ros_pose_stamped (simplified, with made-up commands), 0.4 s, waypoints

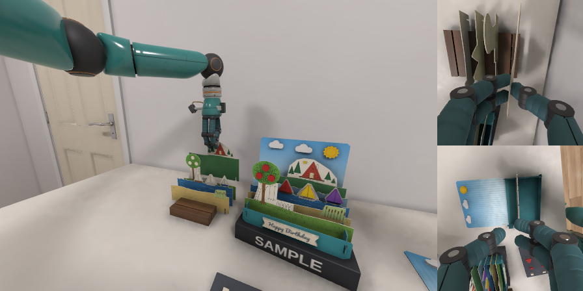R 436 -218 273, 0 0 -100, -100 -7 0, 11, tips 0 -14 146, 12 13 147, -12 13 146. L 552 363 179, 4 0 -100, 96 27 4, 0, tips 0 7 144, 12 -6 146, -12 -7 146. Base. Head 38 12. Camera 182 57 278, 77 60 -21, 61 -79 0
right_pose: {position: {x: 0.4357, y: -0.2181, z: 0.2728}, orientation: {x: 0.731, y: -0.683, z: -0.001, w: 0.002}}
right_gripper: {position: 0.0106}
right_thumb: {thumb_x: 0.0000, thumb_y: -0.0144, thumb_z: 0.1456}
right_index: {index_x: 0.0115, index_y: 0.0134, index_z: 0.1470}
right_middle: {middle_x: -0.0115, middle_y: 0.0130, middle_z: 0.1464}
left_pose: {position: {x: 0.5522, y: 0.3628, z: 0.1795}, orientation: {x: 0.602, y: 0.798, z: 0.013, w: 0.013}}
left_gripper: {position: 0.0000}
left_thumb: {thumb_x: 0.0000, thumb_y: 0.0073, thumb_z: 0.1445}
left_index: {index_x: 0.0115, index_y: -0.0056, index_z: 0.1463}
left_middle: {middle_x: -0.0115, middle_y: -0.0067, middle_z: 0.1458}
base: {forward: 0.0000, left: 0.0000, turn_left: 0.000}
head: {pan: 0.655, tilt: 0.214}

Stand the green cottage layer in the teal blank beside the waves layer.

right_pose: {position: {x: 0.4358, y: -0.2182, z: 0.2726}, orientation: {x: 0.730, y: -0.683, z: -0.003, w: 0.006}}
right_thumb: {thumb_x: 0.0000, thumb_y: -0.0145, thumb_z: 0.1456}
right_index: {index_x: 0.0115, index_y: 0.0135, index_z: 0.1470}
right_middle: {middle_x: -0.0115, middle_y: 0.0125, middle_z: 0.1465}
left_pose: {position: {x: 0.5526, y: 0.3630, z: 0.2492}, orientation: {x: 0.606, y: 0.795, z: 0.013, w: 0.014}}
left_thumb: {thumb_x: 0.0000, thumb_y: -0.0052, thumb_z: 0.1381}
left_index: {index_x: 0.0115, index_y: 0.0050, index_z: 0.1412}
left_middle: {middle_x: -0.0115, middle_y: 0.0025, middle_z: 0.1416}
